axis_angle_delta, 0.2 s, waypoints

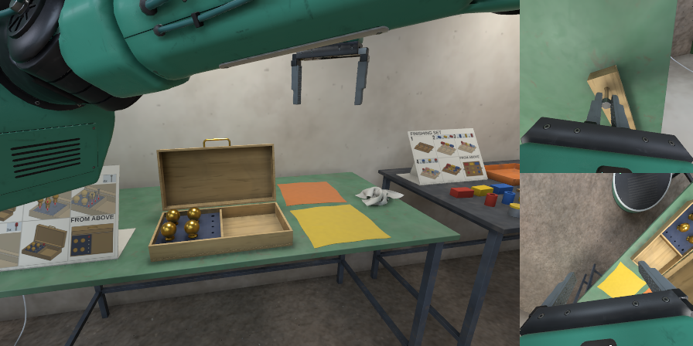R 406 -433 478, 0 0 -100, 0 100 0, 110. L 347 638 73, 20 6 -98, -26 97 1, 16. Base. Camera -116 -583 494, 82 48 -30, 50 -87 -2

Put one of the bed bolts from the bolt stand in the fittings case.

right position: 0.0 -0.1 0.0; rotation: 0.35 -0.94 -0.05 0.1
left position: 0.4 -0.8 9.8; rotation: 0.26 -0.29 0.92 0.3; gripper: 1.0
base: 0.0 0.0 0.0
